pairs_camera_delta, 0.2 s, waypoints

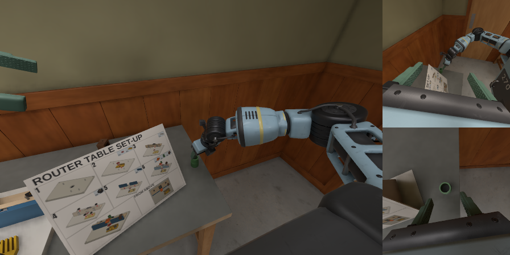R 39 121 662, -23 55 81, 85 -30 44, 65. L -262 -71 217, 74 2 67, 49 65 -57, 110. Base. Camera 593, 0 -82 -57

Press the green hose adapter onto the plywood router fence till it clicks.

R: position x=-1 y=+2 z=+3 rotation rx=-0.1 ry=+0.0 rz=+0.0 | L: position x=+0 y=+0 z=+0 | base forward=+0 left=+0 turn_left=+0.0
